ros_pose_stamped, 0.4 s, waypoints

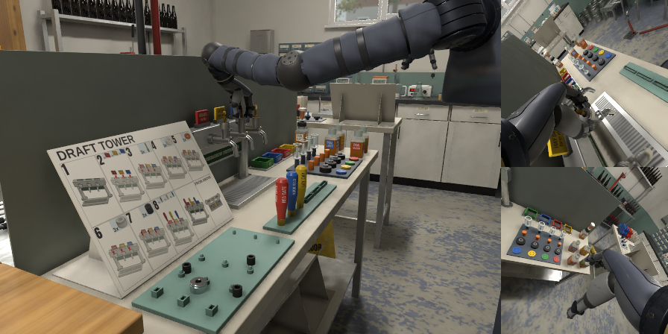R 420 -379 1226, 0 0 -100, 100 0 0, 96, tips 15 -12 123, 21 106 124, 4 106 125, -13 107 122, -28 104 102. L 656 287 1067, 0 -1 -100, -18 98 -1, 25, tips 16 -25 124, 24 -64 125, 7 -65 125, -10 -41 58, -21 -41 52. Base. Camera -281 1060 1233, 73 -63 -26, -65 -76 0
right_pose: {position: {x: 0.4198, y: -0.3793, z: 1.2263}, orientation: {x: 0.707, y: 0.707, z: 0.000, w: 0.000}}
right_gripper: {position: 0.0960}
right_thumb: {thumb_x: 0.0150, thumb_y: -0.0120, thumb_z: 0.1231}
right_index: {index_x: 0.0211, index_y: 0.1056, index_z: 0.1242}
right_middle: {middle_x: 0.0039, middle_y: 0.1063, middle_z: 0.1253}
right_ring: {ring_x: -0.0125, ring_y: 0.1067, ring_z: 0.1216}
right_little: {little_x: -0.0281, little_y: 0.1044, little_z: 0.1022}
left_pose: {position: {x: 0.6562, y: 0.2871, z: 1.0670}, orientation: {x: 0.090, y: -0.996, z: 0.003, w: 0.002}}
left_gripper: {position: 0.0246}
left_thumb: {thumb_x: 0.0162, thumb_y: -0.0249, thumb_z: 0.1243}
left_index: {index_x: 0.0237, index_y: -0.0642, index_z: 0.1250}
left_middle: {middle_x: 0.0067, middle_y: -0.0650, middle_z: 0.1251}
left_ring: {ring_x: -0.0096, ring_y: -0.0409, ring_z: 0.0576}
left_little: {little_x: -0.0214, little_y: -0.0407, little_z: 0.0521}
base: {forward: 0.0000, left: 0.0000, turn_left: 0.000}

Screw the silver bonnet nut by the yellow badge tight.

right_pose: {position: {x: 0.4190, y: -0.3799, z: 1.2257}, orientation: {x: 0.707, y: 0.707, z: 0.000, w: 0.000}}
left_pose: {position: {x: 0.6583, y: 0.2861, z: 1.0671}, orientation: {x: 0.264, y: -0.965, z: 0.000, w: 0.004}}
left_gripper: {position: 0.0336}
left_thumb: {thumb_x: 0.0161, thumb_y: -0.0198, thumb_z: 0.1242}
left_index: {index_x: 0.0237, index_y: -0.0693, index_z: 0.1250}
left_middle: {middle_x: 0.0067, middle_y: -0.0700, middle_z: 0.1251}
left_ring: {ring_x: -0.0096, ring_y: -0.0399, ring_z: 0.0586}
left_little: {little_x: -0.0214, little_y: -0.0397, little_z: 0.0532}
